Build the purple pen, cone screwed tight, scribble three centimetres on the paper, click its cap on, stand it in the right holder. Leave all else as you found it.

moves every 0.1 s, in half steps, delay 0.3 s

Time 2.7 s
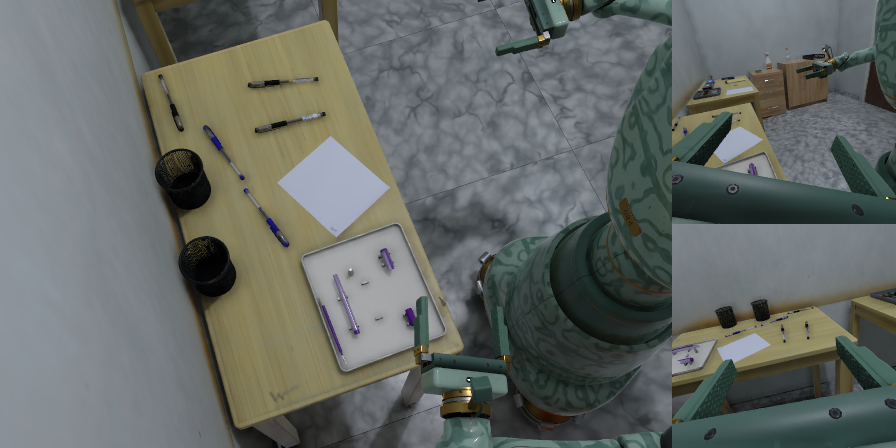C567 R562747451403513479479495598110e670717421 L538736315503508600595532495110e609726261

R444490435483484512500
R435482418479480514500
R427472402476476517500
R423462388474472517500
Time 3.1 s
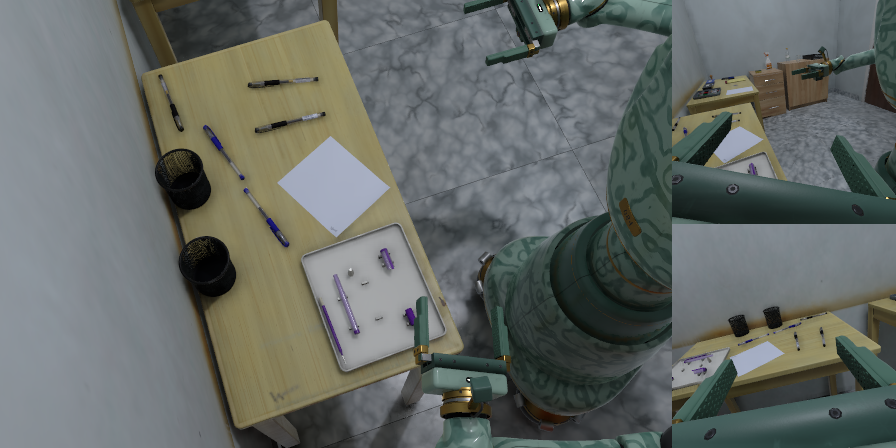C567 R554747443404506472472501596110e667720422 L538736315503508600595532495110e609726261

R420450375474466520500
R421434361473460522500
R429420352474454523500
R442408342476450524500
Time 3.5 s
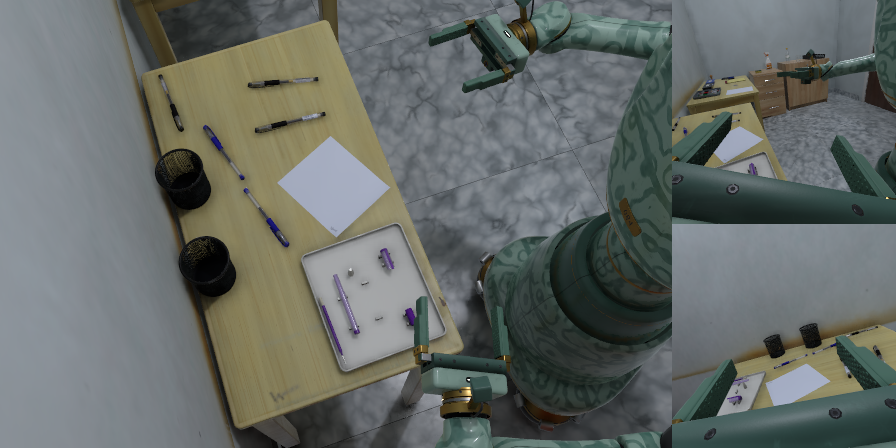C567 R539741422411488456455513588110e656729423 L538736315503508600595532495110e609726261

R457398336480446525500
R475388332485442526500
R496384334490440525500
R518388338497438526500e364502502
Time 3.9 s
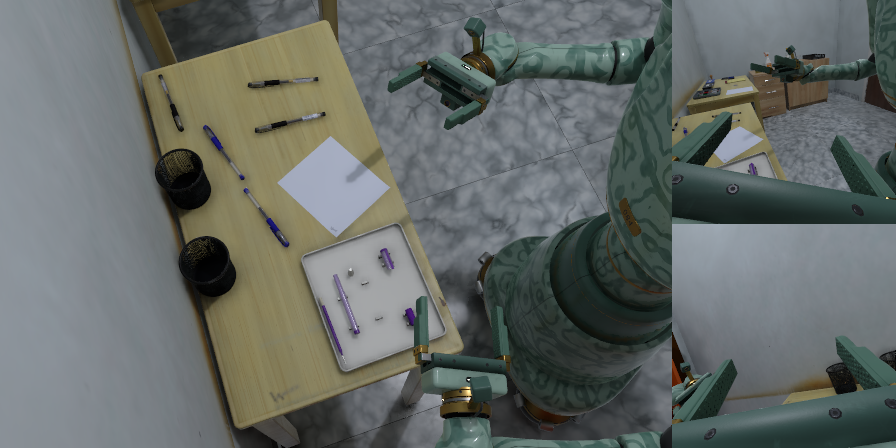C567 R524724390434465434426518565110e636739424 L538736315503508600595532495110e609726261

R541398349504436527500e361490508
R558412359513436526500e359476508
R569430371520440526500e361462508
R575452389527444527500e366448508
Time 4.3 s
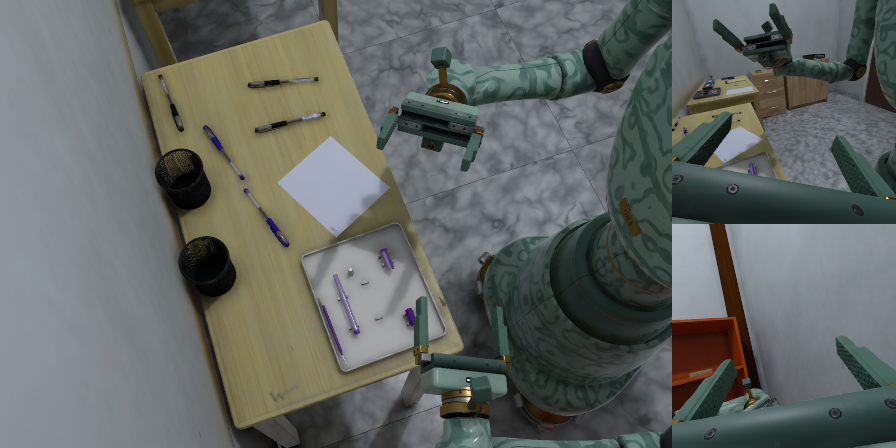C567 R524701356474452416404505527110e609742423 L538736315503508600595532495110e609726261

R576476407536448526500e372436511
R571500426541454525500e379424514
R558520446546462526500e390414517
R543536465550470524500e401406519
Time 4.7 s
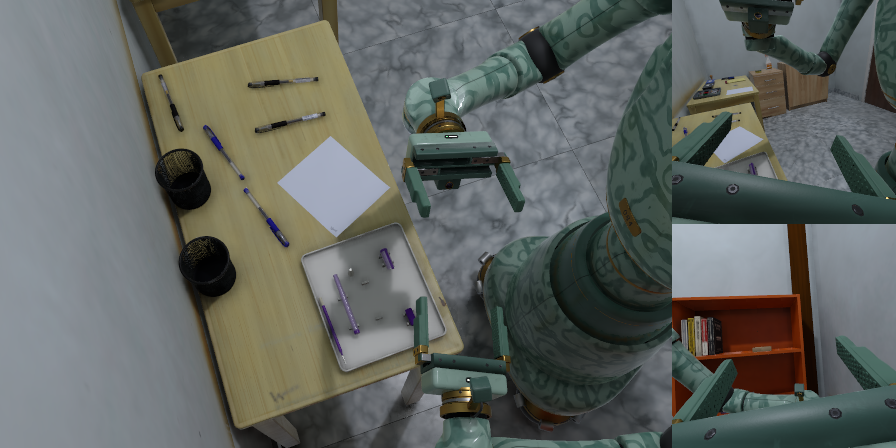C567 R537688330520464409402487484110e580735424 L538736315503508600595532495110e609726261

R524548483553476524500e413402520
R506556502554484522500e424398522
R486558517554492522500e437396524
R470556532552498521500e449396526
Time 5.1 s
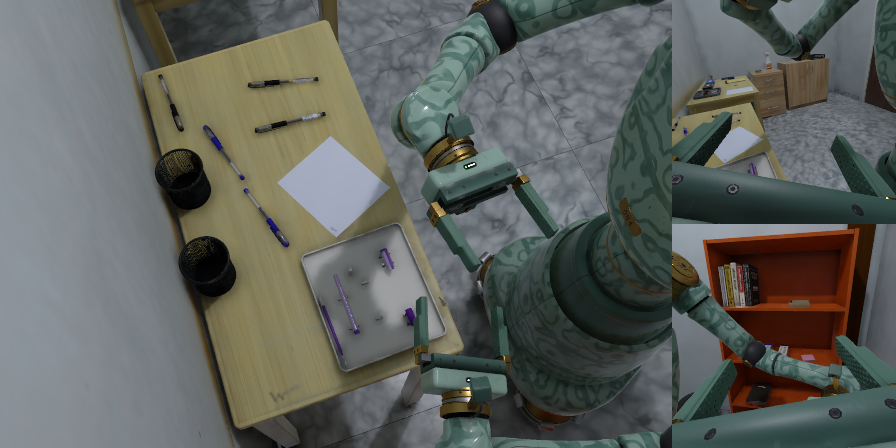C567 R548693320546500411413482454110e557718427 L538736315503508600595532495110e609726261

R456550542549502519500e460398527
R446544552548508517500e470402528
R440534557543512516500e482410529
R436526562539514515500e489418527
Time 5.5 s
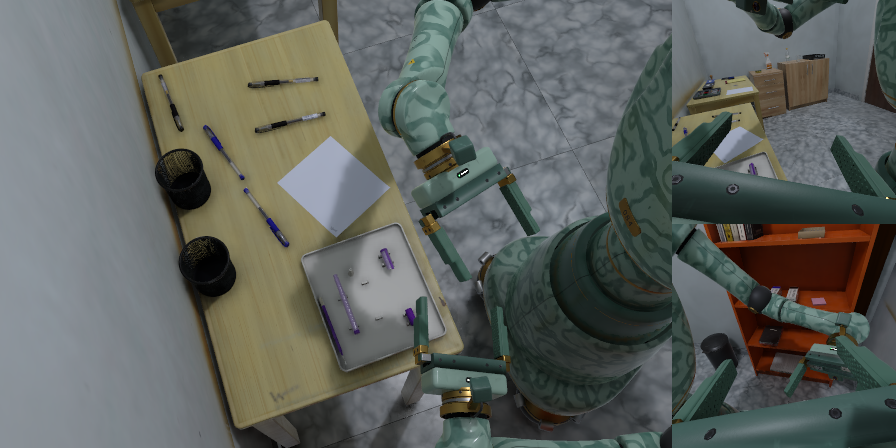C567 R544705324548538421418489444110e544698432 L538736315503508600595532495110e608726261

R436518564536516513500e496426528
R439512564530518511500e500432526
R444506561525518510500e503440522
R452502557524516509500e505448519
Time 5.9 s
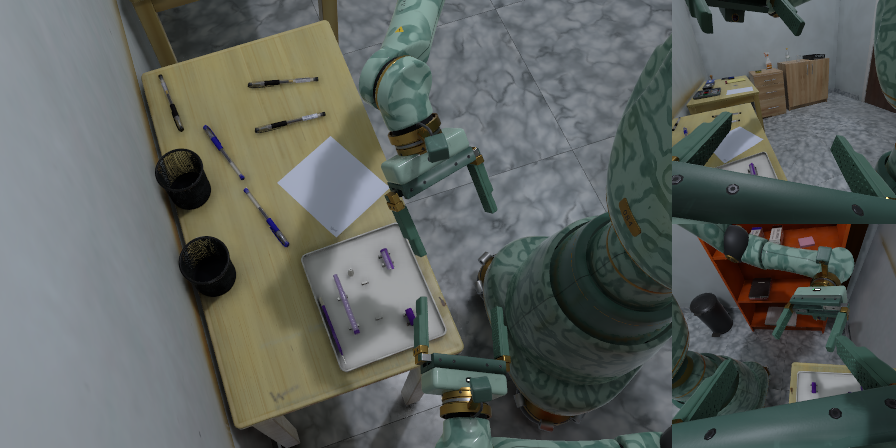C567 R531711336537564433414497449110e540679437 L538736315503508600595532495110e609726261

R459500549519514508500e504458514
R466498542513512506500e506468515
R474498533510510503500e506478512
R481496524509506502500e503480505
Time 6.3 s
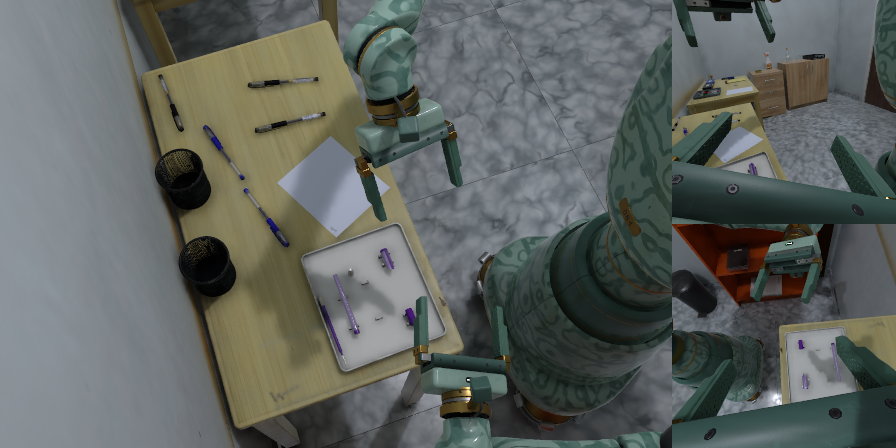C567 R520712349525577442408500460110e540667443 L538736315503508600595532495110e609726261

R489496514506504502500
hold
R502500501
hold
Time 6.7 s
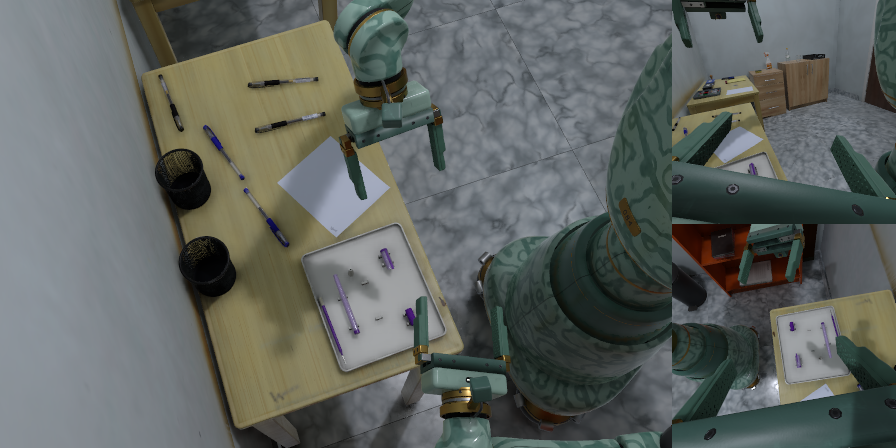C567 R515712355520582446406500466110e541661445 L538736315503508600595532495110e609726261

hold
R500498500500500500460 L493494502494498498496
R500498500500500500460 L482490504488496493484
R503498500500500500460 L467482507479492488500
R503500500500500500460 L453478508470486484483
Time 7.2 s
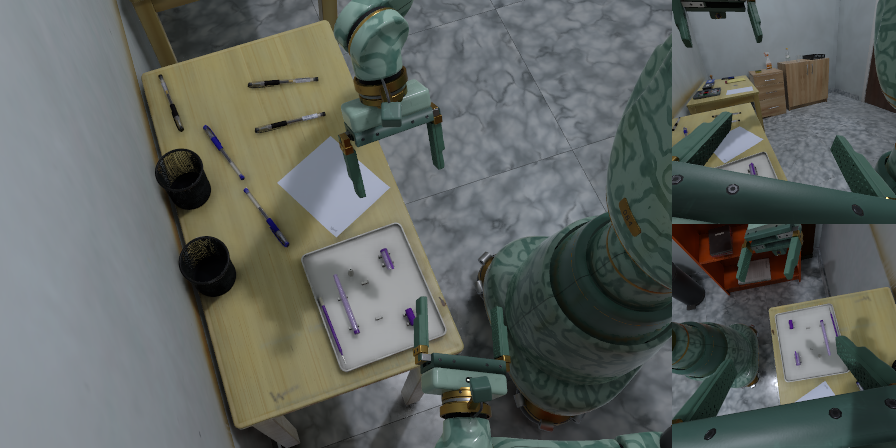C567 R515712355519582446406500466110e542661445 L538736315503508600595532495110e608726261

L437470512458482479500
L426464513450476476482
L418458514449472475500
L416458513449468475483e424436516
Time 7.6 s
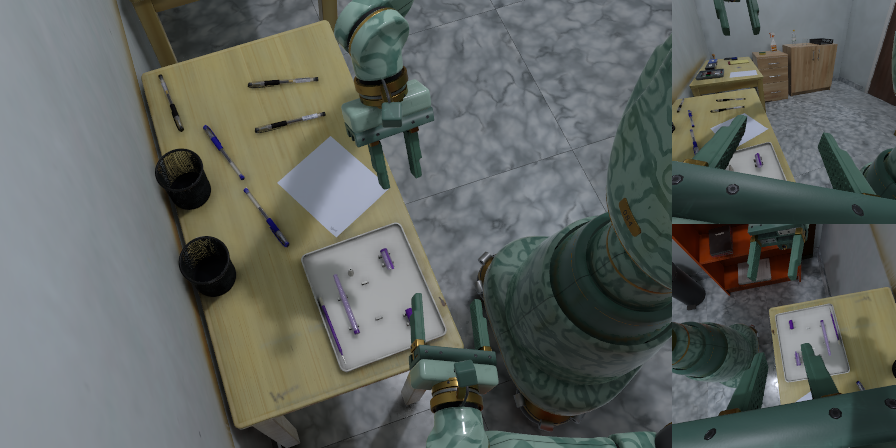C567 R515712355519582446406500466030e542660445 L531733316498522598597523496077e605724260

L419460509449466477500
L424466512452466480490
L437480512460470483500
L450496511469476488500
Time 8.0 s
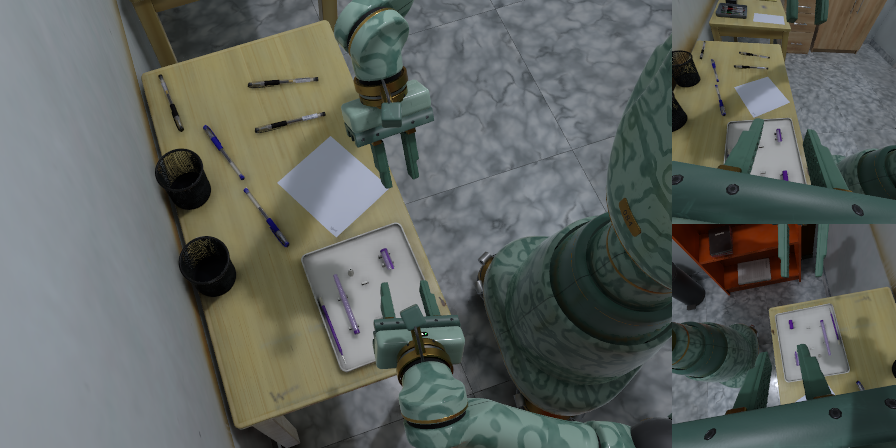C567 R515712355519582446406500466030e542661445 L514725319488556582599506510042e590712261

L466510511479484494500
L480518509488492498500
L491520508494496501500
L498514506497498500497
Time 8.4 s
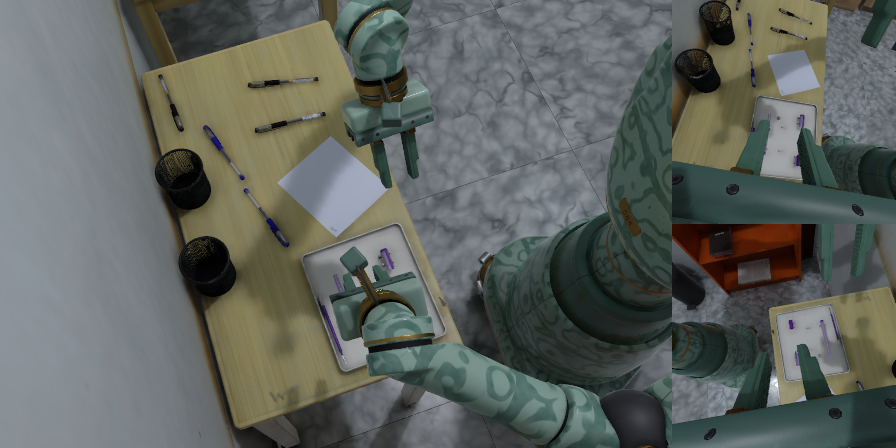C567 R515712355519582446406500466030e542661445 L501721321482579559595499530032e577698268

L500508503500500500497
hold
L502500501500500500500
hold
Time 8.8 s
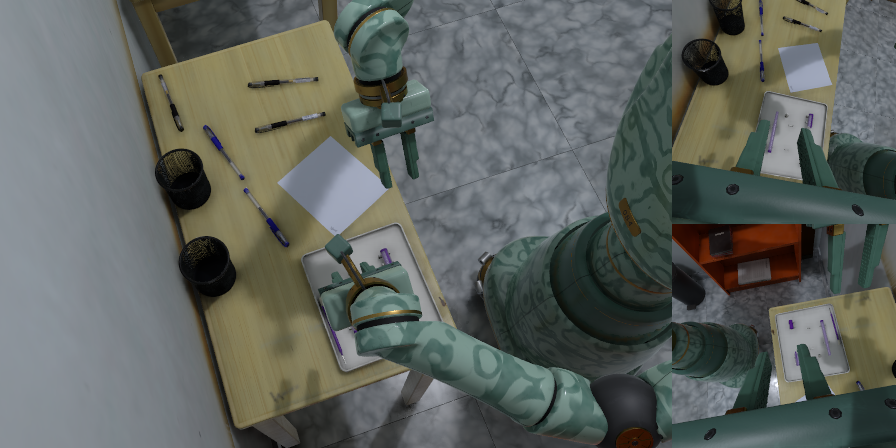C567 R515712355520582446406500466030e542661445 L498725323480582554594500534029e575697271

hold
hold
R500502500 L501502498
R500510500e499518502 L501510498e499504492
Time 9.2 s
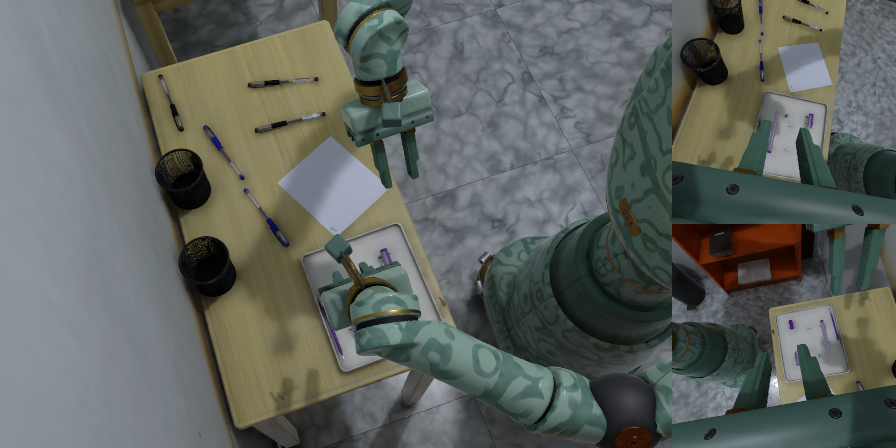C567 R515712355520582446406500466030e542661445 L498725323480582554594500534029e575697272

R500522500e496538502 L500522500e495512483
R500534500e493550505 L500534500e492522478
R500542500e492556504 L500544500e493530477
R500550500e492560504 L500552500501500498500e495534478
R501550498e492560504 L500548500e492536481
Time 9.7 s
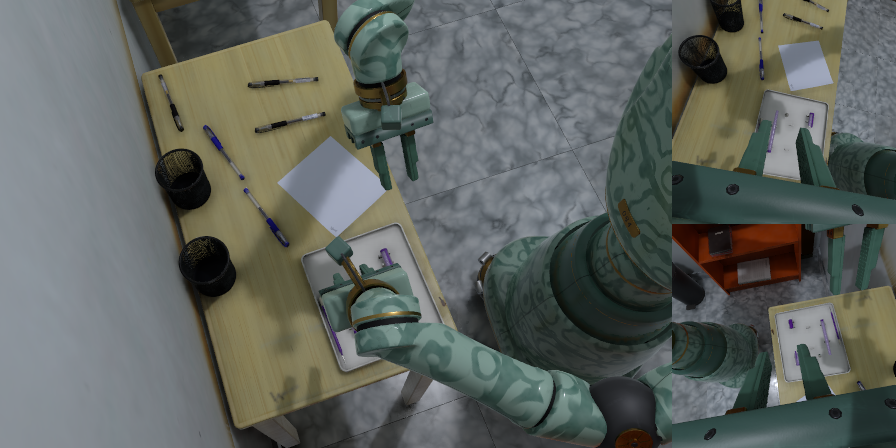C567 R515714355519582446406500466030e541664445 L498728323480582554594500534029e575698270

R500546500e492556504 L501544498e492540481
R500540500498500499500e492552504 L500540500e494540482
R502542501e492552504 L500542500e492540484
R500542500e492552504 L502542501e492540484
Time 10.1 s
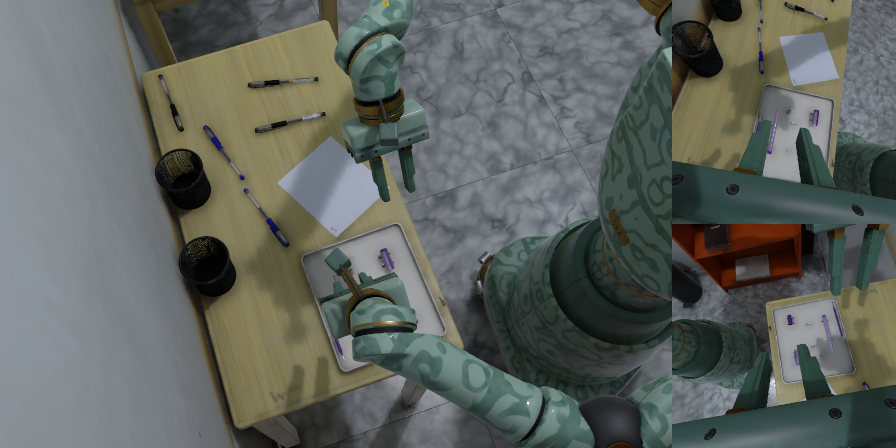C567 R515725355520582446406500466030e540677446 L497738323481582554594499534029e574705266

R501540498e490550503 L500540500e492540484
R503542500e490550503 L501542498e492542484
R502540501e491550505 L501540498e492540484
R502536501e489548504 L502536501e490538484
